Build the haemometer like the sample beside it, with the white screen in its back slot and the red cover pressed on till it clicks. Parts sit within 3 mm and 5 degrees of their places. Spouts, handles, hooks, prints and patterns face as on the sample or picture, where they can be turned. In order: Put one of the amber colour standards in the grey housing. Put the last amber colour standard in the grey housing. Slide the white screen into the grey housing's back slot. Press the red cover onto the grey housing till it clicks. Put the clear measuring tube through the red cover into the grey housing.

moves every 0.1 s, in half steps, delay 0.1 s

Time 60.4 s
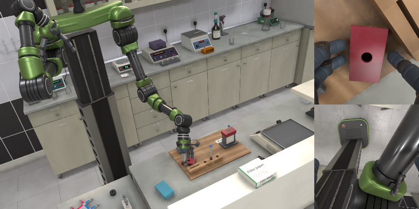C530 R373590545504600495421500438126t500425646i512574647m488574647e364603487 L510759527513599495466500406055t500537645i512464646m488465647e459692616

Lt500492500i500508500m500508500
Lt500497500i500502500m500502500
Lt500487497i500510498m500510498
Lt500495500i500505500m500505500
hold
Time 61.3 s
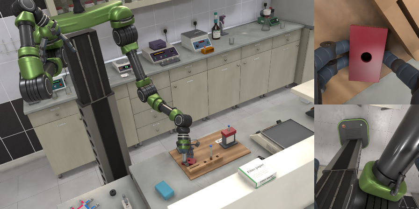C530 R373590545504600495421500438126t500425646i512574647m488574647e364603488 L510759527513599495466500406037t500526644i512472646m488472646e459692616

Lt500471488i500525492m500525492
Lt500472489
Lt500473489
Li500524492
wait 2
L500484504
L500468504500496500500
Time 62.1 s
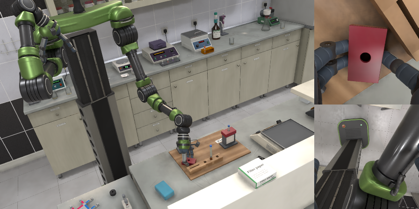C530 R373590545504600495421500438126t500425646i512574647m488574647e364603488 L510759527513599495466500406036t500526644i512472646m488472646e459692616

L498450508500488500500
L497440514500480500500
L496432525500470500500
L494428536501462503500
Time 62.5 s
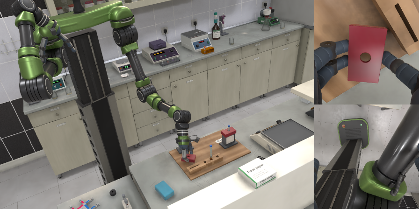C530 R373590545504600495421500438126t500425646i512574647m488574647e364603487 L510750529513599496475500403036t500526644i512472646m488472646e457693619

L492428544501456503500
L491434550502454501500
L491440554500454500500
L491446559501454498500
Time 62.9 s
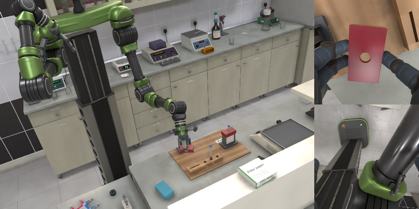C530 R373590545504600495421500438126t500425646i512574647m488574647e364603488 L509739536513599500500500400036t500526644i512472646m488472646e453696624

L489454562501458498500
L489462562501462498500
L488474560500468500500
L490486556500474500500
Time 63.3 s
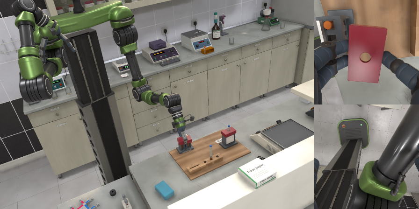C530 R373590545504600495421500438126t500425646i512574647m488574647e365603488 L507732546513599503523500403036t500526644i512472646m488472646e448698631

L492498544500480500500t500474490
L495504534503486499500
hold
hold
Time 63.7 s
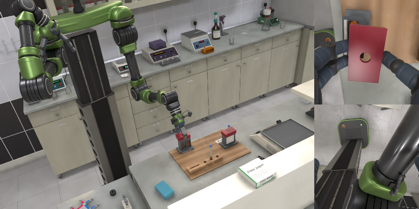C530 R373590545504600495421500438126t500425646i512574647m488574647e365603488 L506732552513599505532500405036t500526644i512472646m488472646e446698635

hold
hold
L503500515500498500500
L506502526502498501500
L507502533
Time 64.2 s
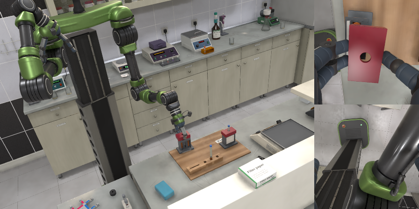C530 R373590545504600496421500438126t500425646i512574647m488574647e365603488 L507732553513599505533501406036t500526644i512472646m488472646e445699636

L505504528503498504500
L507508517506498506500
L508510507510498510500
L509512500511500513500
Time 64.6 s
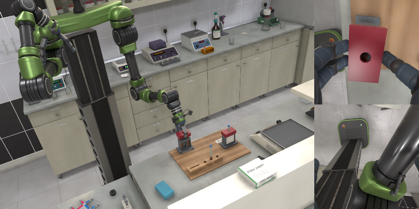C530 R373590545504600495421500438126t500425646i512574647m488574647e365603488 L508733557511599508534504406036t500526644i512472646m488472646e446698636

L508514498512500516500
L505512498
L502512501
hold
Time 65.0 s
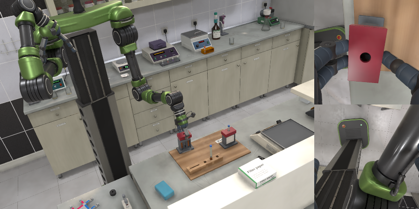C530 R373590545504600496421500438126t500425646i512574647m488574647e365603488 L509736556504599514533512406036t500526644i512472646m488472646e449698632

L498506504
L495504504
L495504504
L493502505
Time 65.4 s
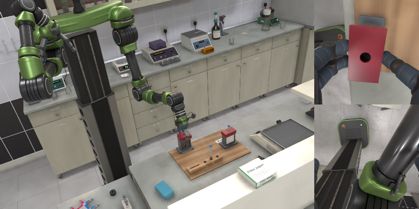C530 R373590545504600495421500438126t500425646i512574647m488574647e364603488 L509737557503599514533512407036t500526644i512472646m488472646e449698632

L493500505
L493502505496500495500
L494502506493500492500
L494504506489500487500
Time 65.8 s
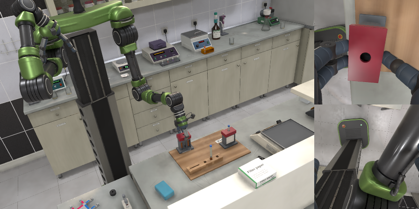C530 R373590545504600496421500438126t500425646i512574647m488574647e365603488 L508737557505599513534511406036t500526644i512472646m488472646e447698634

L496504507487500486500
L497504505491500488500
hold
hold
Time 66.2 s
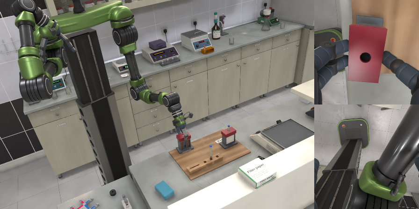C530 R373590545504600495421500438126t500425646i512574647m488574647e365603488 L507738557512599507534503406036t500526644i512472646m488472646e444699638

hold
hold
hold
L499500502
